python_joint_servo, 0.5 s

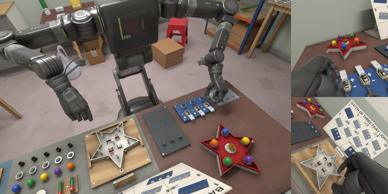R joints 78 88 -77 126 75 -54 23, 397 -328 952, 0 0 -100, 94 34 0, 17, tips 15 24 124, 15 69 125, 7 43 74, -10 40 66, -21 39 60. L joints 67 70 -95 115 18 -29 98, 469 241 826, 17 -42 -89, -98 -9 -15, 4, tips 18 -33 106, 18 -61 108, 6 -43 74, -10 -41 66, -22 -40 59. Torso joints 280. Base. Camera 817 -205 1420, -65 20 -74, 37 93 -8
right.servo_j([1.360, 1.538, -1.344, 2.207, 1.312, -0.942, 0.397])
right.gripper.move(0.017)
right.move_thumb(0.015, 0.024, 0.124)
right.move_index(0.015, 0.069, 0.125)
right.move_middle(0.007, 0.043, 0.074)
right.move_ring(-0.010, 0.040, 0.066)
right.move_little(-0.021, 0.039, 0.060)
left.servo_j([1.168, 1.229, -1.662, 2.011, 0.316, -0.509, 1.713])
left.gripper.move(0.004)
left.move_thumb(0.018, -0.033, 0.106)
left.move_index(0.018, -0.061, 0.108)
left.move_middle(0.006, -0.043, 0.074)
left.move_ring(-0.010, -0.041, 0.066)
left.move_little(-0.022, -0.040, 0.059)
torso.move(0.280)
base.move(0.000, 0.000, 0.000)

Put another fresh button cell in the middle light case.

right.servo_j([1.358, 1.538, -1.345, 2.206, 1.310, -0.940, 0.397])
right.move_thumb(0.015, 0.025, 0.124)
left.servo_j([1.630, 1.215, -2.163, 1.875, 0.957, -0.182, 0.972])
left.move_thumb(0.018, -0.033, 0.107)
left.move_index(0.018, -0.061, 0.107)
left.move_little(-0.021, -0.039, 0.059)
